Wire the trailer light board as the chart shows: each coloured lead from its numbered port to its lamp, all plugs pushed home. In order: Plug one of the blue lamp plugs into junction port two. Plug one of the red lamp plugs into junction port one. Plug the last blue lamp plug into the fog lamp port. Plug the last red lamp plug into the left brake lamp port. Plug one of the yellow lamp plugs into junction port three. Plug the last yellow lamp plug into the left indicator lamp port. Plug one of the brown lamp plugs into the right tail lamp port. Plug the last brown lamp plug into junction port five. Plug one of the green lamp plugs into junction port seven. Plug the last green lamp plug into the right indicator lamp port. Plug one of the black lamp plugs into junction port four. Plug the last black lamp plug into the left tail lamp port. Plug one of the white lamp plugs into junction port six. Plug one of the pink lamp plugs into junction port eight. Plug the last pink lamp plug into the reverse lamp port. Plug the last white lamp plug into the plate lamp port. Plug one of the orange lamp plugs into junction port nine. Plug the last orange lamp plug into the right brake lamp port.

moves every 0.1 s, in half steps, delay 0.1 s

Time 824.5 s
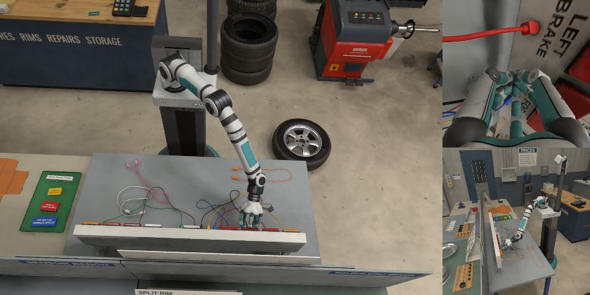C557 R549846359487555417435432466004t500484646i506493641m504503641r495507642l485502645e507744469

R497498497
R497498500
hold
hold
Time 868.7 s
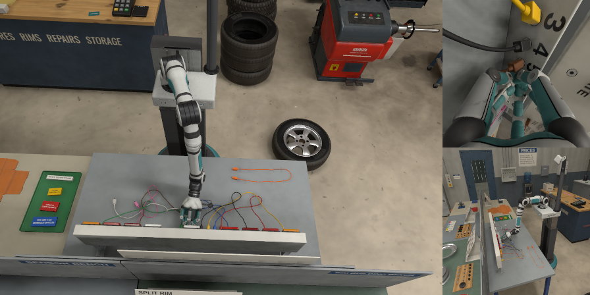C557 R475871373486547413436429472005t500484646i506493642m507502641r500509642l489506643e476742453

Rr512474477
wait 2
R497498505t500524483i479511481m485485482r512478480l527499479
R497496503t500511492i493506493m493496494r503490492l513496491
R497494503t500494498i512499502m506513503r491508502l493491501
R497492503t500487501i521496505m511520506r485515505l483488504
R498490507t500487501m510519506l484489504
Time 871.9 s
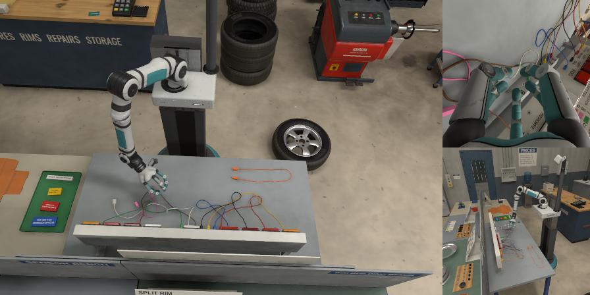C557 R434859419564568465520441422035t500474646i524492647m515521647r485521647l475492647e408719467

R450504525504462507500
R450504525502462509500
R450506525502464509500
R454506524502464509500
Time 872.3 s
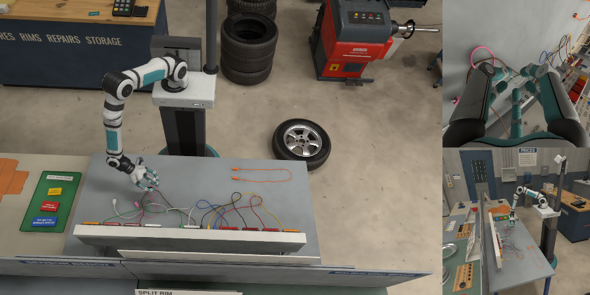C557 R422861425566573485545445430035t500474646i524492647m515521647r485521647l475492647e403722469

R457508521501462507500
R463508519501466507500
R470510518499470508500
R479512513498476507500
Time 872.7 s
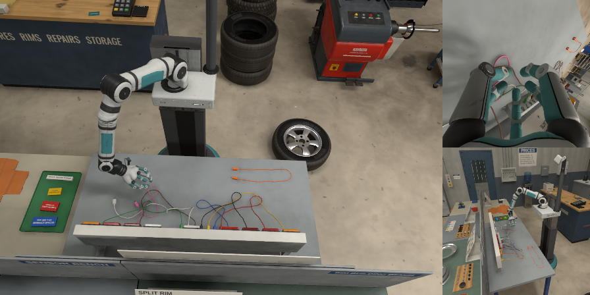C557 R413863430564577503565448444035t500474646i524492647m515521647r485521647l475492647e401726468

R488512508501482504500
R495506504501490502500
hold
hold
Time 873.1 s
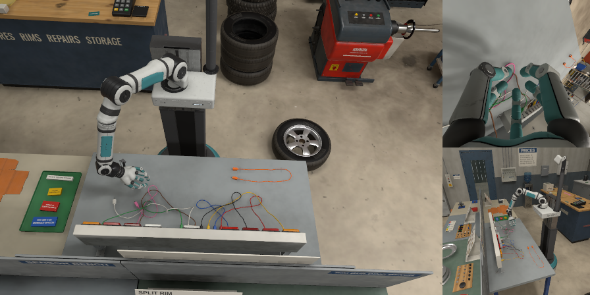C557 R410865432561578510572450452035t500474646i524492647m515521647r485521647l475492647e401728467

hold
hold
R504498502
hold
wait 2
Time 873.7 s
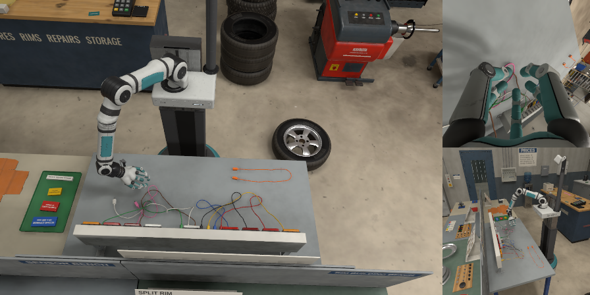C557 R411865432561578510572450452035t500474646i524492647m515521647r485521647l475492647e402728467

R515504505t500501500i498501499m499499499r501499499l502501499
R532512509t500504498i493502497m496495497r504494497l507502497
R546524511t500501500i499500500m499499500r501499500l501500500
R549536511t500502499i497501499m498498499r502497499l503501499
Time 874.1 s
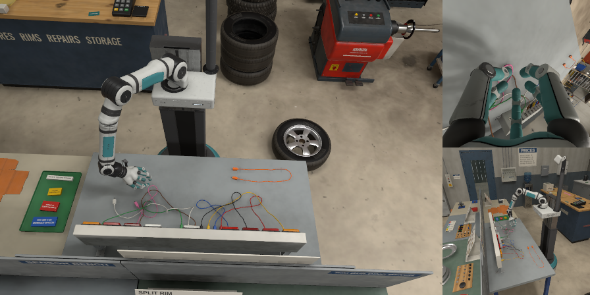C557 R415867433561578510572450452029t500477645i520493645m513518645r487518645l479493645e404728466

R538542510t500506497i492503496m495493496r505493496l508503496
R522540507498500501500t500499501i502499501m501501501r499501501l498500501
R510528505t500498502l496499502
R503516503i504499503m503504503r497504503l496499503
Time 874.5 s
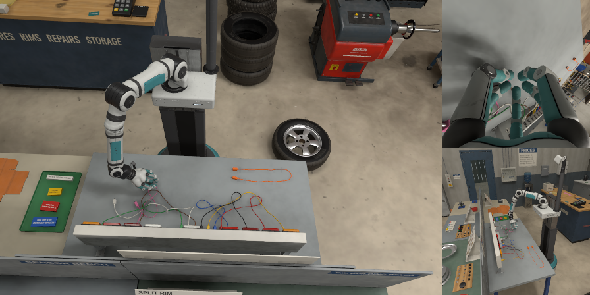C557 R422876434561579510572450452024t500478645i518494645m512516644r489516645l481494645e405734463

R498508501t500503501i498501501m499499501r501498501l503501501
R497504500t500504500m498497500
R496504501t500504501i495502500m497496500r503496500l505501500
Rt500503501i496501500m497496500r503497500l504501500
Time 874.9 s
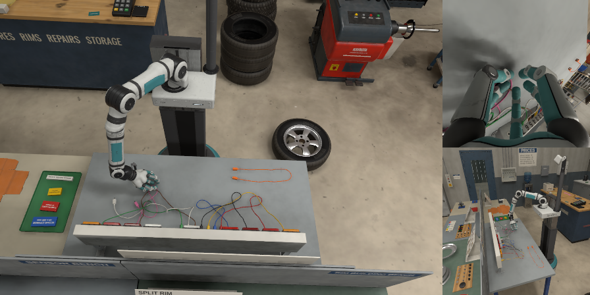C557 R422878434561579510572450452023t500482646i519494647m512516646r488516647l482495647e405736463

R497502503t500503499i493502497m496495497r504495497l507501497
Rt500513493i480506488m488484489r512483488l520506488
R501500507t500499501i500500501m499500501r500500501l500499501
R502498514l495498503
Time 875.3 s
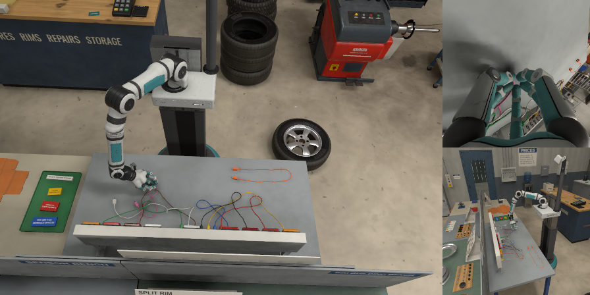C557 R421879434561579510572450452005t500489644i509497643m506509643r494508643l491497643e404736463

R504496529i506498503m503504503r497504503
R505498543i503499501l496498502
R507500560
R509500574t500498500
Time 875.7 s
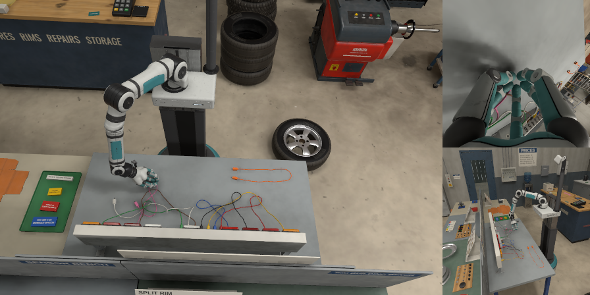C557 R422879441561579510572450452015t500485646i515495647m509513646r491513646l486497646e402733465

R511500580l497496501
R511500577t500498501l497496502
R508500567l498495502
R506500553
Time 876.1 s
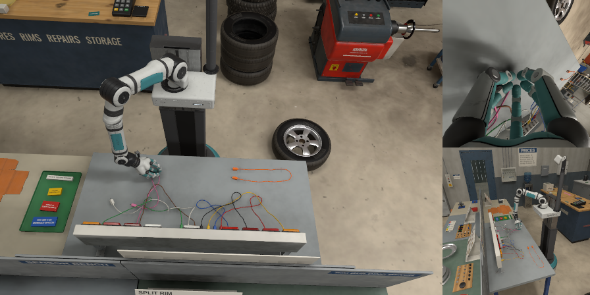C557 R424878458561579509572450452016t500484646i515495647m510513646r491513646l484498646e398729469

R506500537
R504502526l500494501
Rl500493501
R502502506
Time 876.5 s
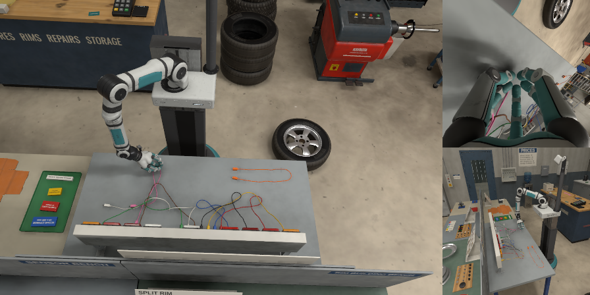C557 R425878464561579509572450452016t500484647i515495647m510513646r491513646l484498647e396728471

Rl500492501
hold
Rl499492501
hold
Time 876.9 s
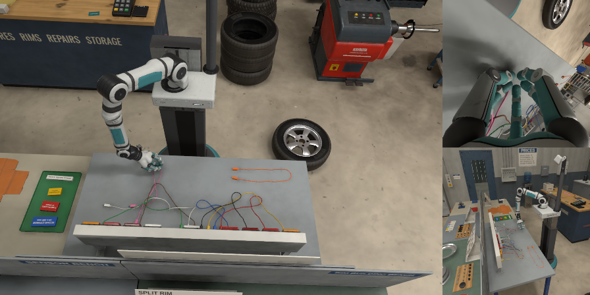C557 R425878464561579509572450453016t500484647i515495647m510513646r491513646l485496646e396728471

hold
Rl498493502
hold
hold
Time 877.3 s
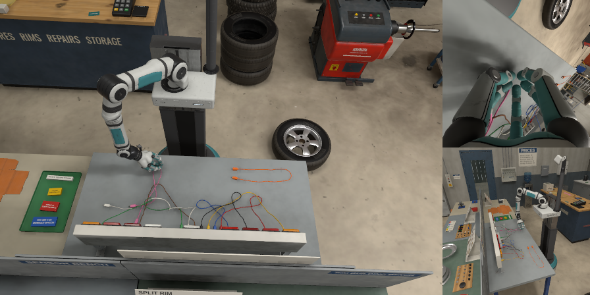C557 R425878465561579510572450453016t500484647i515495647m510513646r491513646l486495646e396728471

hold
hold
Rl497494503
hold
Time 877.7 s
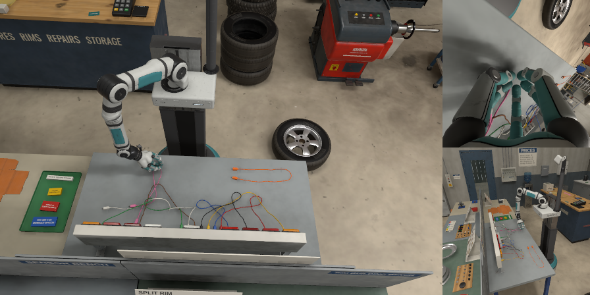C557 R425878465561579510572450453016t500484647i515495647m510513646r491513646l486495646e396728471

hold
Rt500499500
R503502503l496494502
R500496500502504499500t500495500i503499500m502503500r498503500l492493502
R498486494502512499500t500492500i506498500m504505500r496506500l488491502
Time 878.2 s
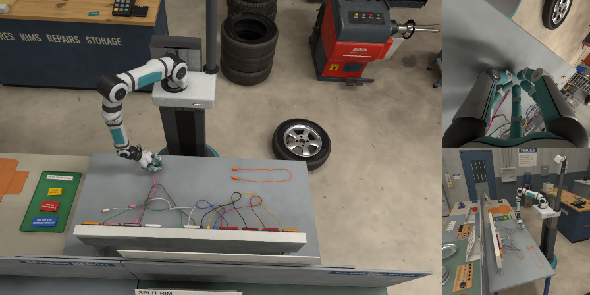C557 R425878465561579509572450452016t500483647i515495647m510513646r491513646l486495647e396728471

R494478484502520499500t500491500i509497500m506508500r494508500l484491501
R491474471500528497500t500491500i511497500m507509500r493509500l482493500
R487472461500534497500t500491500i511497500m507509500r493509500l489499499
R485472458499536498500l497503499
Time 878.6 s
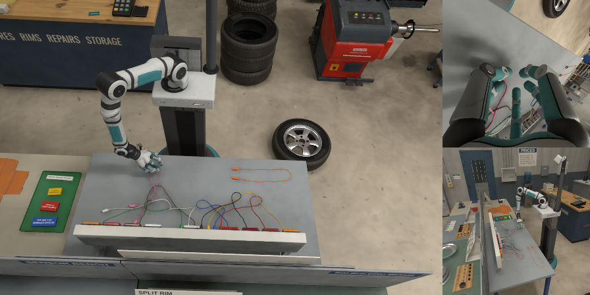C557 R423874459563578499562449440038t500472647i525492646m516522646r485521646l468485648e395724474

R484474453497536497500i505498500l502505499
R484476451499536496500
R483474449499538496500
R484476451499538498500
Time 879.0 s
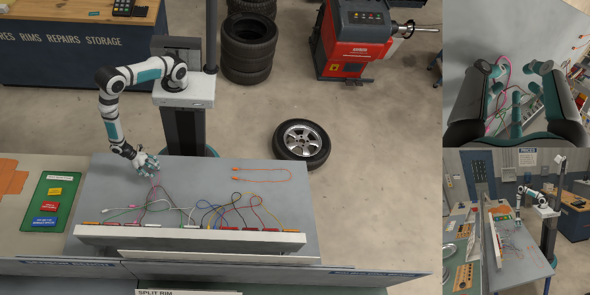C557 R419868448562576482542448425049t500467647i531490646m519526646r481526646l468490647e395720476

R484478453499538498500
R484478451497538497500
R484478448497536497500
R484478448497536497500
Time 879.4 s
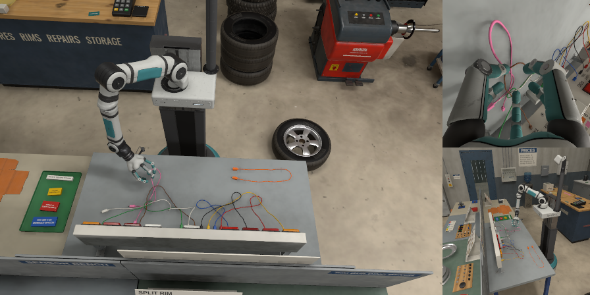C557 R415863436555575464518447417049t500467647i532490646m520526646r481526646l468490647e397717477

R484480448496538498500
R485482449497538500500
R484482448497538500500
R484482448496538498500
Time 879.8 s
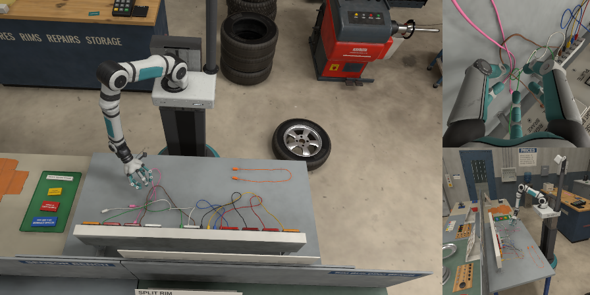C557 R411859423543574448493446416049t500467647i532490646m520526646r481526646l468490647e401714475

R486486446496536498500
R484490445497536500500
R486492444497538500500
R486496444496538498500
